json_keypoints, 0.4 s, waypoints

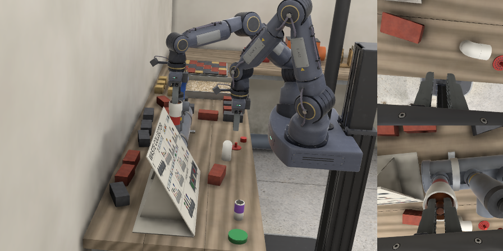R 561 83 265, 0 0 -100, 1 -100 0, 10. L 322 99 182, 1 0 -100, 0 -100 0, 19. Base. Camera 415 1753 859, 5 -92 -38, -100 -7 5
{"right": {"points": [561.0, 82.8, 385.1, 561.2, 98.1, 265.2, 561.4, 67.8, 265.1]}, "left": {"points": [321.4, 99.6, 301.6, 322.1, 80.0, 181.7, 322.0, 118.7, 181.6]}, "base": [0.0, 0.0, 0.000]}

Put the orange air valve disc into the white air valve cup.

{"right": {"points": [560.4, 82.8, 371.6, 560.6, 105.7, 251.6, 560.8, 60.4, 251.6]}, "left": {"points": [321.5, 99.5, 301.6, 322.2, 80.0, 181.6, 322.1, 118.7, 181.6]}, "base": [-0.1, 0.1, 0.000]}
